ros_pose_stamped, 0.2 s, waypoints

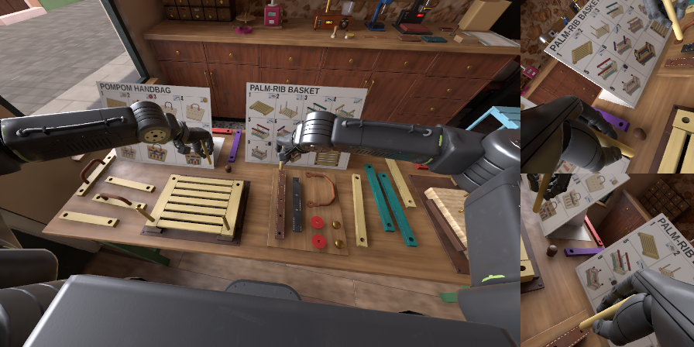R 499 -25 154, 0 -1 -100, 88 48 0, 5, tips 13 29 104, 18 49 106, 3 45 105, -10 42 102, -23 43 91. L 498 223 154, 0 -1 -100, -88 47 -1, 6, tips 13 -29 105, 18 -50 106, 3 -45 106, -10 -42 103, -23 -43 92. Base. Camera 128 10 568, 59 6 -80, 10 -99 0
right_pose: {position: {x: 0.4988, y: -0.0252, z: 0.1542}, orientation: {x: 0.508, y: 0.861, z: -0.003, w: 0.001}}
right_gripper: {position: 0.0050}
right_thumb: {thumb_x: 0.0132, thumb_y: 0.0293, thumb_z: 0.1044}
right_index: {index_x: 0.0182, index_y: 0.0491, index_z: 0.1056}
right_middle: {middle_x: 0.0034, middle_y: 0.0447, middle_z: 0.1047}
right_ring: {ring_x: -0.0105, ring_y: 0.0419, ring_z: 0.1017}
right_little: {little_x: -0.0234, little_y: 0.0430, little_z: 0.0914}
left_pose: {position: {x: 0.4975, y: 0.2233, z: 0.1536}, orientation: {x: -0.514, y: 0.858, z: -0.004, w: 0.000}}
left_gripper: {position: 0.0058}
left_thumb: {thumb_x: 0.0125, thumb_y: -0.0291, thumb_z: 0.1046}
left_index: {index_x: 0.0179, index_y: -0.0497, index_z: 0.1057}
left_middle: {middle_x: 0.0032, middle_y: -0.0454, middle_z: 0.1055}
left_ring: {ring_x: -0.0105, ring_y: -0.0420, ring_z: 0.1026}
left_little: {little_x: -0.0233, little_y: -0.0434, little_z: 0.0916}
base: {forward: 0.0000, left: 0.0000, turn_left: 0.000}

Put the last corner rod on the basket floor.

right_pose: {position: {x: 0.4984, y: -0.0260, z: 0.1545}, orientation: {x: 0.508, y: 0.861, z: -0.002, w: 0.001}}
right_gripper: {position: 0.0000}
right_thumb: {thumb_x: 0.0146, thumb_y: 0.0343, thumb_z: 0.1032}
right_index: {index_x: 0.0178, index_y: 0.0444, index_z: 0.1042}
right_middle: {middle_x: 0.0034, middle_y: 0.0444, middle_z: 0.1045}
right_ring: {ring_x: -0.0104, ring_y: 0.0427, ring_z: 0.1021}
right_little: {little_x: -0.0233, little_y: 0.0430, little_z: 0.0914}
left_pose: {position: {x: 0.4971, y: 0.2224, z: 0.1541}, orientation: {x: -0.514, y: 0.858, z: -0.003, w: 0.001}}
left_gripper: {position: 0.0000}
left_thumb: {thumb_x: 0.0137, thumb_y: -0.0319, thumb_z: 0.1039}
left_index: {index_x: 0.0177, index_y: -0.0463, index_z: 0.1047}
left_middle: {middle_x: 0.0032, middle_y: -0.0449, middle_z: 0.1053}
left_ring: {ring_x: -0.0105, ring_y: -0.0426, ring_z: 0.1025}
left_little: {little_x: -0.0232, little_y: -0.0433, little_z: 0.0916}
base: {forward: -0.0082, left: 0.0468, turn_left: 0.000}
